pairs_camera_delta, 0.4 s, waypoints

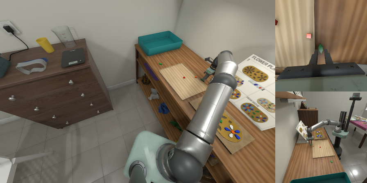R 599 -117 817, 0 56 83, 87 -41 28, 21. Base. Camera 639, 0 -57 -82

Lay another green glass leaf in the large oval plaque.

position x=-1 y=+8 z=+12 | base forward=+0 left=+0 turn_left=+0.0
